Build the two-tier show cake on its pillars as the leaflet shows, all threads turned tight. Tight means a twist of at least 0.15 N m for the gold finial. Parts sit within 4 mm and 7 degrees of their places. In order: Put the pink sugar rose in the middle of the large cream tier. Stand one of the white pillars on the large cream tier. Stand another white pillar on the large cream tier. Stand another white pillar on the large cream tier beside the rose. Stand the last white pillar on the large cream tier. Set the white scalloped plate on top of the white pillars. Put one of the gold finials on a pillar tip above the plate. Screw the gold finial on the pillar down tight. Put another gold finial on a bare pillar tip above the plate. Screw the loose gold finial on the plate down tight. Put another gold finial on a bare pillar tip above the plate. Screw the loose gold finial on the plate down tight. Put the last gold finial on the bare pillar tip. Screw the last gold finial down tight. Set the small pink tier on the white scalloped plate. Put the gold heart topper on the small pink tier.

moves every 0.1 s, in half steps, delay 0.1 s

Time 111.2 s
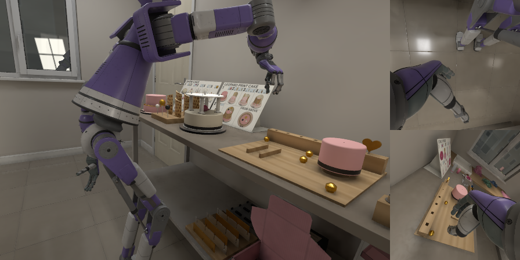C514 R589510488500600500544500410030t515524624i524569626m506570625r490540566e553447442 L365635492478540411476409465096t515512623i521394624m504394625r487393622e371522514

R500598500
R497596501e503544514
R497596501e501542517
R500596500e499546521
R500594500e497550520
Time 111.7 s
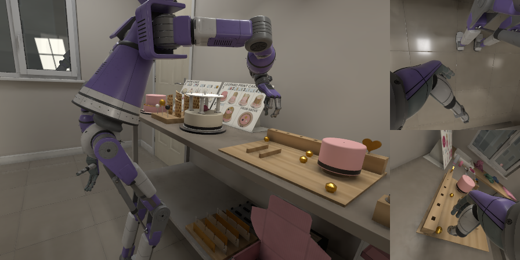C514 R590538487500600500542500409030t515524624i524569626m506570625r490540566e554463448 L365635492478540411476409465096t515512623i521394624m504394625r487393622e371522514

R500578500e497542517
R500554500
R499526502
R498508499
R500500500
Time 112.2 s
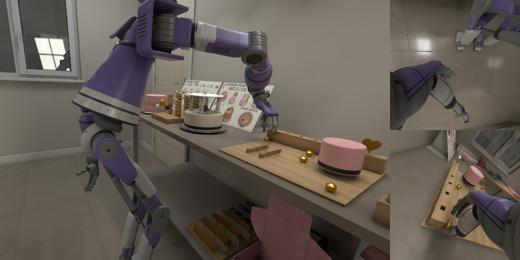C514 R590553487500600500542500409030t515524624i524569626m506570625r490540566e553470451 L365635492478540411476409465096t515512623i521394624m504394625r487393622e371522514

hold
R500502500
R501514498
R500526496
R500530496
R501528498
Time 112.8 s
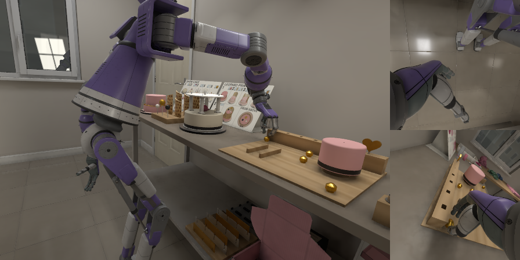C514 R590556487500600500542500409030t515524624i524569626m506570625r490540566e553471451 L365635492478540411476409465096t515512623i521394624m504394625r487393622e371522514

R500526500
R499520502
R500510500
hold
hold
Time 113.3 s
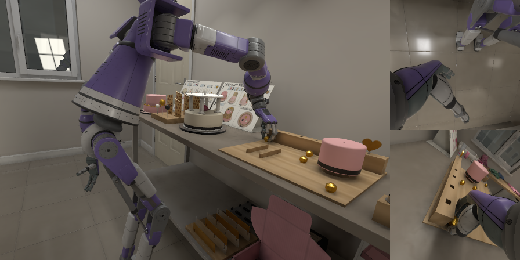C514 R590562487500600500542500409030t515524624i524569626m506570625r490540566e552475452 L365635492478540411476409465096t515512623i521394624m504394625r487393622e371522514

hold
Rt500505500i500494500m500495500
hold
Rt500505500i500494500m500495500
Rt500503499i500497499m500498499
Rt501519494i499490496m500492496r500500498
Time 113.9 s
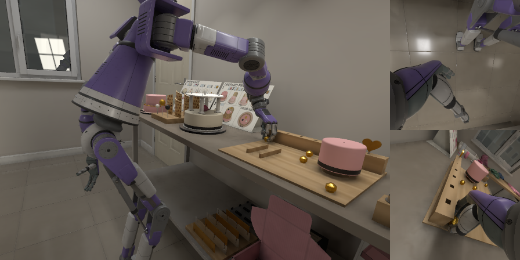C514 R590562487500600500542500409020t515529625i524563626m506565625r490540566e552475452 L365635492478540411476409465096t515512623i521394624m504394625r487393622e371522514

Rt503532486i497484493m499485493r500500497
R500488500t504535484i497482493m499484493r500500497
R500466500m499484493r500500497
R502432501r500500497e506456483
R502398501t505530487i497483494m500485494r500500497e508434476
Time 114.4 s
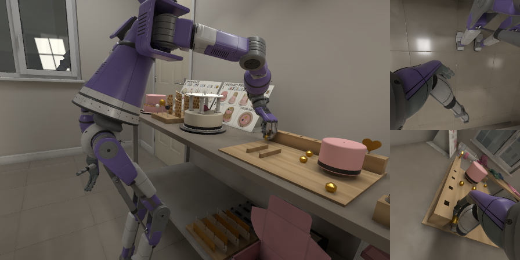C514 R590559487500600500542500409015t514532623i524562625m505563624r490540563e553473451 L365635492478540411476409465096t515512623i521394624m504394625r487393622e371522514

R500372500t504526489i497485494m500487494r500500497e506426468
R498356499t504522492i498487496m501489496r500501497e502426466
R500354500499498502500t503519493i498489496m501491496e498428473
R498352503499496502500t503517495i499490497m500492497r500501498e493428477
R487370513499480502500t502514495i498491497m500493497r500501498e491436480
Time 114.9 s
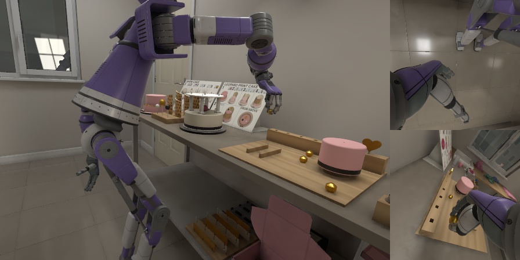C514 R590526487500600500543500410016t515532623i524562625m506564625r490541558e554455443 L365635492478540411476409465096t515512623i521394624m504394625r487393622e371522514

R476400527500458500500t502513496e489444479
R465440537500440500500i498492498m500494498r500501499
R461466544500432500500t502518494i498490497m500492497
R461488544500432500500t502522492i498488496m499490496
R460496546500430500500
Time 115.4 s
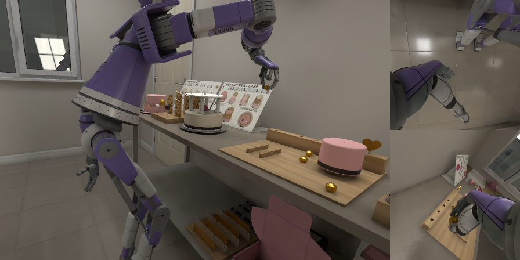C514 R583502494500600500575500434017t515531624i524562625m506563625r490543556e552442438 L365635492478540411476409465096t515512623i521394624m504394625r487393622e371522514

R458500545502430501500e495490481
R459502543502432501500
R460500546500430500500
R461500544500430500500
R461500544502430501500e497500482
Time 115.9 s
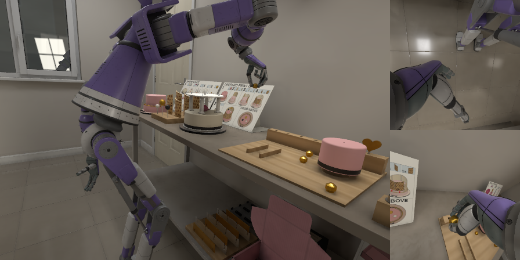C514 R572502507501600500600499498016t515532623i523562625m505563625r490543556e551441432 L365635492478540411476409465096t515512623i521394624m504394625r487393622e371522514

R458500545502430501500t503520493m500491496
R459500543502432501500
R461500544502432501500
R461500544500432500500
R460500546500428500500e503504502
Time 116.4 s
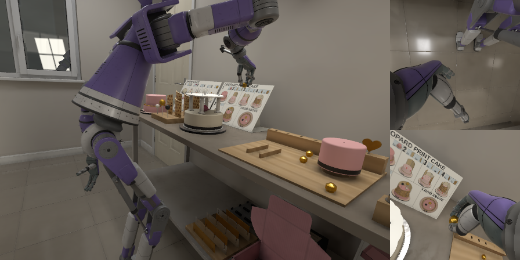C514 R562502518500600500585500553016t515531624i523562625m505563624r490543556e551443430 L365635492478540411476409465096t515512623i521394624m504394625r487393622e371522514

R460500546502430501500e501500506
R460498546502430501500
R458500545501430503500
R461500544501430503500
R461500544500430500500t502519494m501492497
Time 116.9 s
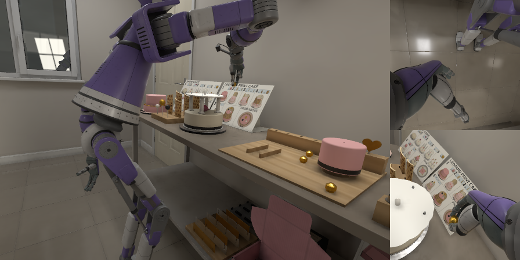C514 R551502530500600500535500594016t515531624i523562625m505563624r490543556e552444433 L365635492478540411476409465096t515512623i521394624m504394625r487393622e371522514

R460500546501430498500
R458500545502430501500
R458500545502428501500e504528561
R461500544500430500500t502518494i498490497e499524570
R461500544501430498500m499493497
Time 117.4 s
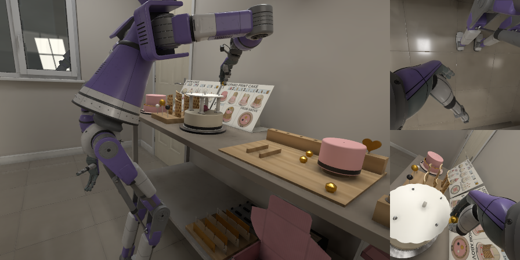C514 R540502542499600500471500596016t515531624i524562625m507563625r490543556e553450446 L365635492478540411476409465096t515512623i521394624m504394625r487393622e371522514

R461498544503430499500t502517495
R459504543500430500500t502516495
R459500543500430500500
R457500546501428498500e460512607
R460504546501430498500i499491497m500494498e448506607
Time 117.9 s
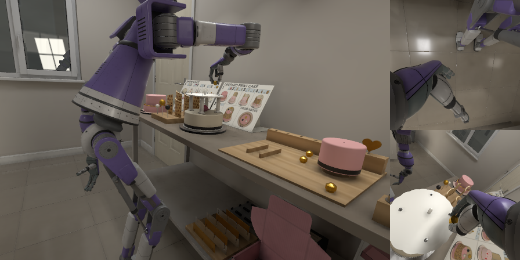C514 R528502555499600500415499553016t515531624i523562625m506563624r490543556e547458475 L365635492478540411476409465096t515512623i521394624m504394625r487393622e371522514

R461514544501434498500e438508607
R467524534500448500500e442512586
R484536518500472500500
R497530505501488498500
R502516501
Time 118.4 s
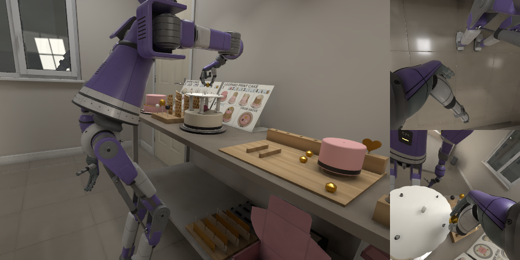C514 R520506563499600500401499512016t515531624i524562625m506563625r490543556e536461492 L365635492478540411476409466096t515512623i521394624m504394625r487393622e371522514

hold
R500500500
hold
hold
hold
